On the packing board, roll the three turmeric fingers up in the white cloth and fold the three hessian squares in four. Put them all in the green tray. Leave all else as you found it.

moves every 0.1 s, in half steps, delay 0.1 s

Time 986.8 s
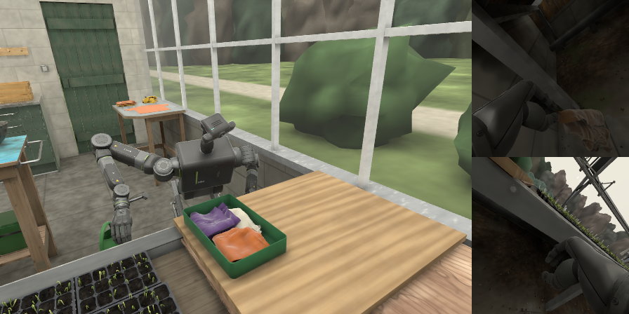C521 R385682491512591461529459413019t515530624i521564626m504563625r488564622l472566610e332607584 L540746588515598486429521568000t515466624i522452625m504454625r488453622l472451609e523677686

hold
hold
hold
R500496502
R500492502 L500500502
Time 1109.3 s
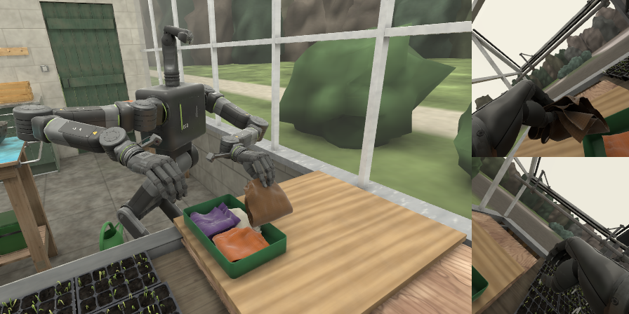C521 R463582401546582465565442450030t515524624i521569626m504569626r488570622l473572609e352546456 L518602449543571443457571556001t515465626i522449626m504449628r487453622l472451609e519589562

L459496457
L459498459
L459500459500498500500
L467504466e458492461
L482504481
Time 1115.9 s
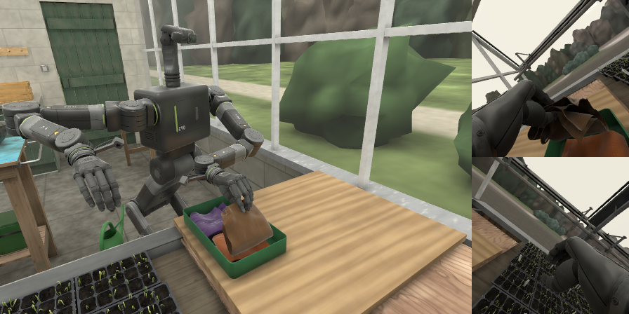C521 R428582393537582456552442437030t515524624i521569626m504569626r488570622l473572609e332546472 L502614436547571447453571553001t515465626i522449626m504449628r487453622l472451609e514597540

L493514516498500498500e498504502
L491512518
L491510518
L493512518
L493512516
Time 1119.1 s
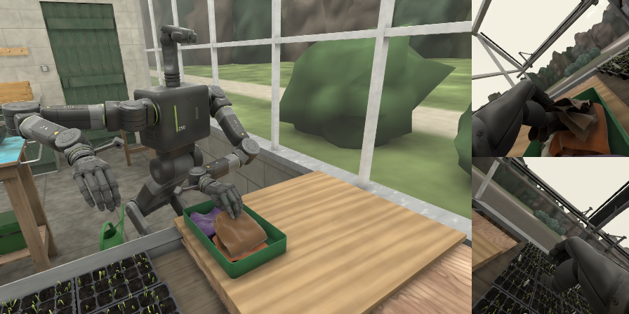C521 R427582393537582456552442437030t515524624i521569626m504569626r488570622l473572609e332546472 L494628448549568445455573551001t515465626i522449626m504449628r487453622l472451609e510611549

L495508505e485518507
L497508505e489512506
L499508504498500498500
L501508504
L503510504500500500500
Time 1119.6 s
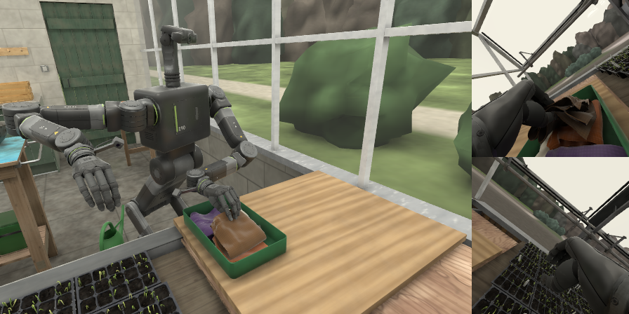C521 R427582393537582456552442437030t515524624i521569626m504569626r488570622l473572609e332546472 L492630449550567445455574550001t515465626i522449626m504449628r487453622l472451609e507614550

L505510503502500502500
L505510503
L504510501500500502500
L506510501500500502500
L506508501502500502500
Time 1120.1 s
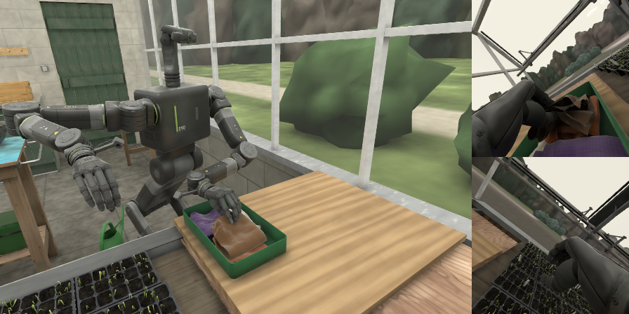C521 R427582393537582456552442437030t515524624i521569626m504569626r488570622l473572609e332546472 L493633449549568446454573550001t515465626i522449626m504449628r487453622l472451609e507615551

L506508501503500504500
L506508499503500504500
L508508498
L506506499502500502500
L504504501
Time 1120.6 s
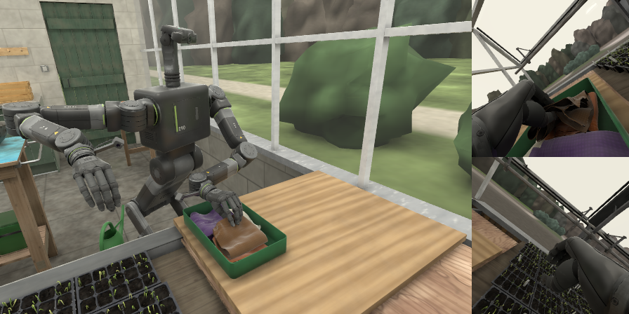C521 R427582393537582456552442437030t515524624i521569626m504569626r488570622l473572609e332546472 L494636449548570447453571552001t515465626i522449626m504449628r487453622l472451609e507615552

hold
hold
L504498499
L504496497t502483495i498505498m500505497r500497500l499497501
L506494497t501497497i499493500m500491499r500490500l498489501
Lt501510499i499483500m500485499r500480500l499477501
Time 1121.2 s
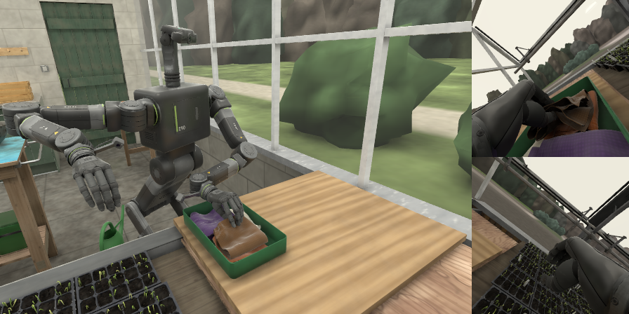C521 R427582393537582456552442437030t515524624i521569626m504569626r488570622l473572609e332546472 L495636449547571448453571552001t514464626i522447626m503448627r487451622l472449610e507615552

L504496499t501515499i500482500m501483498r500478501l500481500
L504494497t500514500i500486499r500487500l502490499
L506494497t500506500i500494499m500493499r500494499l502495499
L506494497m500497500l501497499
L506494497
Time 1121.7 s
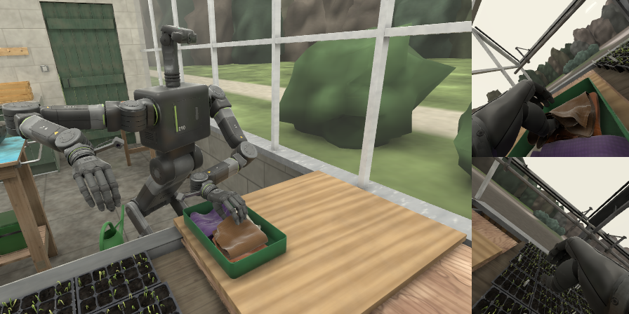C521 R427582393537582456552442437030t515524624i521569626m504569626r488570622l473572609e332546472 L495635448547571448453571552034t515478624i521428625m504429625r487429622l472427610e508614551

hold
L501496504i500501500
L499494506
L498496509
L496498511
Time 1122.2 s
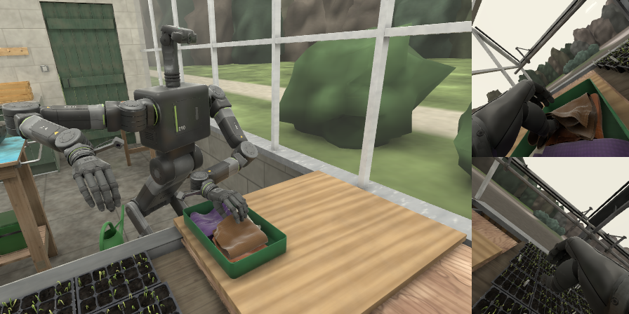C521 R427582393537582456552442437030t515524624i521569626m504569626r488570622l473572609e332546472 L495634448547571448452571552034t515478625i521429625m504428625r487428621l472426609e508614551

L494498513
L494496513
L496496513
L496498513
L494498511e502498500
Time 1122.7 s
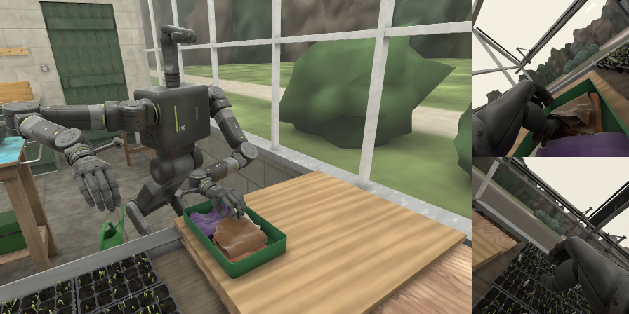C521 R427582393537582456552442437030t515524624i521569626m504569626r488570622l473572609e332546472 L494633451547571448453571552034t515478625i521429625m504428625r487428621l472426609e508615553

L494498511
L496496511
L494498511
L494498513
L496498513
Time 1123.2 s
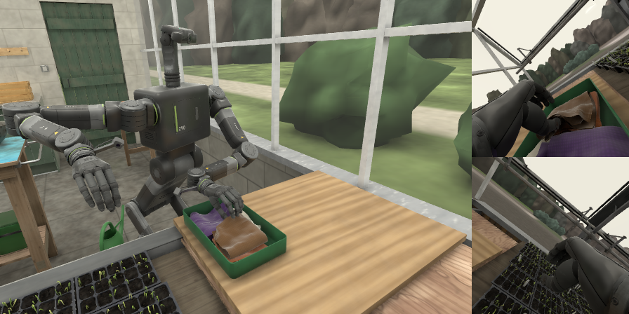C521 R427582393537582456552442437030t515524624i521569626m504569626r488570622l473572609e332546472 L491633454547571447453571552034t515478625i521429625m504428625r487428621l472426609e509616554

L496496511
L496496511
L497498507
hold
hold
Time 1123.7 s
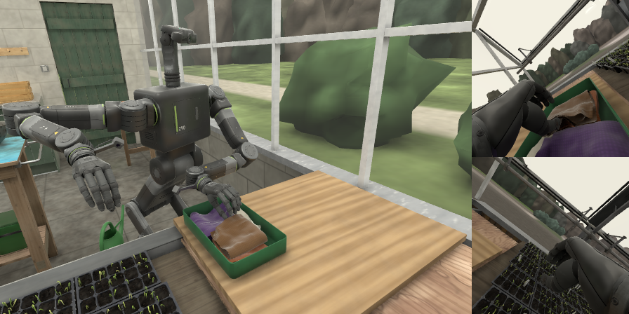C521 R427582393537582456552442437030t515524624i521569626m504569626r488570622l473572609e332546472 L490632457547571448453571552034t515478625i521429625m504428625r487428621l472426609e509616555

hold
L501498504
L499498506
L498498511
L496498511
L494498513
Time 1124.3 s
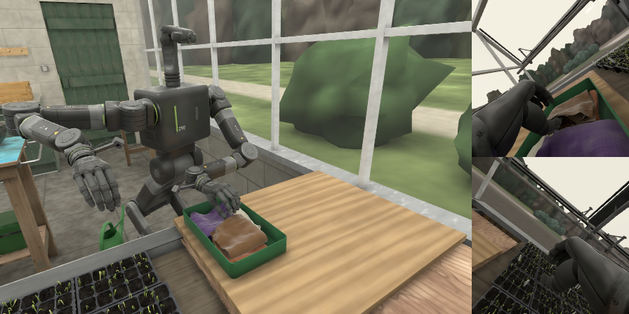C521 R427582393537582456552442437030t515524624i521569626m504569626r488570622l473572609e332546472 L489632458547571448453571552034t515478625i521429625m504428625r487428621l472426609e509617556

L494498513e494510509
L496496511e488514512
L498494511e490514512
L498486513502502502500e500506508
L501482514505504505500
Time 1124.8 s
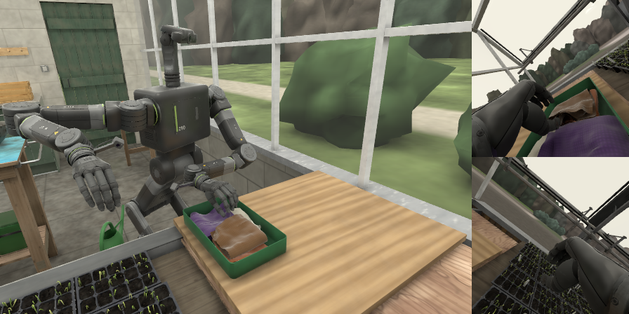C521 R427582393537582456552442437030t515524624i521569626m504569626r488570622l473572609e332546472 L487631461547571448453570553034t515478625i521429625m504429625r487428621l472426609e507620559

L502478512505504505500
L504478511505504505500
L504476511505506503500
L504478511505504503500
L503484507505502503500
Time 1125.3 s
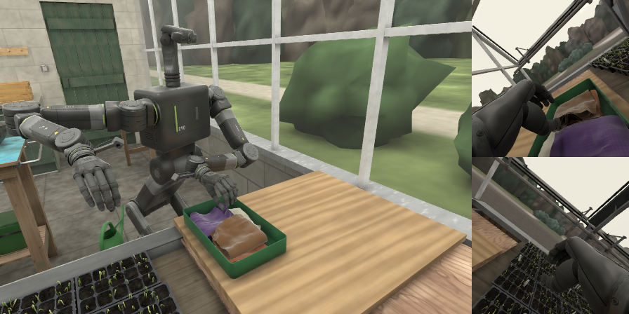C521 R427582393537582456552442437030t515524624i521569626m504569626r488570622l473572609e332546472 L487625465542575449453566558034t515478625i521429625m504428625r487428621l472426609e511619560

L503488506503502504500
hold
hold
hold
hold
L505500495505500503500
